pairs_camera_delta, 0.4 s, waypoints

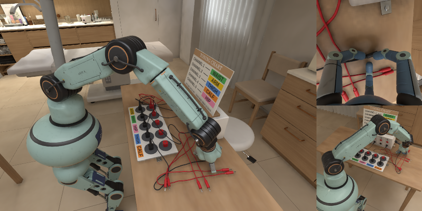R 226 239 705, 29 62 73, 86 16 -49, 21, tips 0 -19 133, 16 9 133, -16 9 133. Base. Camera 612, -2 -82 -57

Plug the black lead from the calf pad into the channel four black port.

position x=+0 y=+0 z=-1 rotation rx=+0.0 ry=+0.5 rz=+0.5 grip=+1 index index_x=+0 index_y=+0 index_z=+0 middle middle_x=+0 middle_y=+0 middle_z=+0 | base forward=+0 left=+0 turn_left=+0.0
